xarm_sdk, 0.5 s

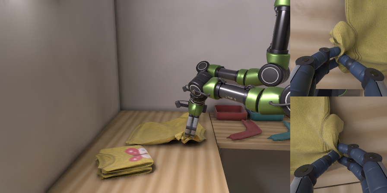R 461 -317 68, 25 1 -97, 7 -100 0, 0, tips 0 -6 146, 12 6 147, -12 4 147. L 431 -28 69, 20 2 -98, 9 -100 0, 0, tips 0 7 146, 12 -5 147, -12 -5 148. Base. Camera 283 991 467, 31 -92 -23, -95 -31 -3
right.set_servo_cartesian([460.9, -316.9, 68.5, 179.8, -14.7, 4.0])
right.set_gripper_position(0)
right.move_thumb(0.0, -5.8, 146.1)
right.move_index(11.5, 6.1, 147.1)
right.move_middle(-11.5, 3.7, 147.2)
left.set_servo_cartesian([431.5, -27.9, 69.3, -179.9, -11.5, 5.0])
left.set_gripper_position(0)
left.move_thumb(0.0, 7.2, 146.3)
left.move_index(11.5, -4.9, 146.7)
left.move_middle(-11.5, -5.1, 147.6)
base.move(0.0, 0.0, 0.0)

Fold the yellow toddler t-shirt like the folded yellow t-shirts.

right.set_servo_cartesian([461.0, -314.1, 92.3, 179.8, -19.7, 3.1])
right.set_gripper_position(4)
right.move_thumb(0.0, 25.8, 124.9)
right.move_index(11.5, -18.7, 133.3)
right.move_middle(-11.5, -21.3, 132.8)
left.set_servo_cartesian([432.2, -30.4, 93.3, -180.2, -15.7, 5.1])
left.move_thumb(0.0, -24.8, 125.1)
left.move_index(11.5, 18.8, 133.2)
left.move_middle(-11.5, 21.1, 132.3)
base.move(0.2, 0.1, 0.0)
